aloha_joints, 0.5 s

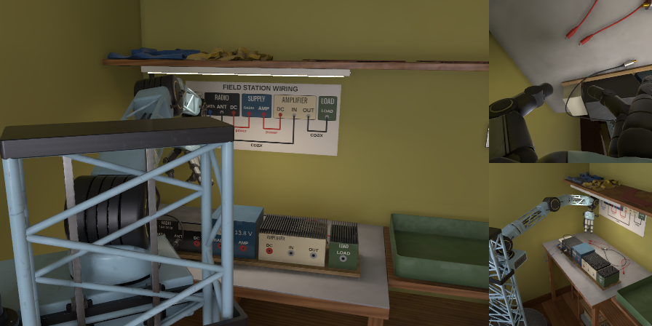R joints 23 66 -11 39 20 89 115, 855 -352 178, -12 26 -96, -84 -54 -4, 62, tips 0 -44 168, 30 125 157, 0 42 171, -30 125 157. Torso joints 539. Base. Camera -719 98 636, 88 -40 -24, -41 -91 1
[0.409, 1.158, -0.197, 0.684, 0.346, 1.550, 2.006, 0.41, 0.000, -0.044, 0.168, 0.030, 0.125, 0.157, 0.000, 0.042, 0.171, -0.030, 0.125, 0.157, 0.539, 0.000, 0.000, 0.000]

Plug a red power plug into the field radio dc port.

[0.457, 1.246, -0.232, 0.592, 0.503, 1.464, 2.555, 0.41, 0.000, -0.043, 0.168, 0.030, 0.125, 0.157, 0.000, 0.042, 0.171, -0.030, 0.125, 0.157, 0.539, 0.000, 0.000, 0.000]
